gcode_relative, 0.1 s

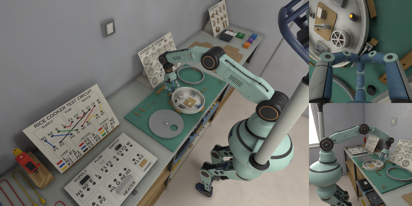R 558 -47 52, -37 0 -93, 93 1 -37, 2, tips 0 -12 132, 7 4 133, -6 3 132. Base. Camera 98 824 967, 39 -55 -74, -79 -62 4

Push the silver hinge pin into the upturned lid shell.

G91 G1 X1.7 Y-0.3 Z-2.6 A-1.3 B-0.2 C1.4 S0.0
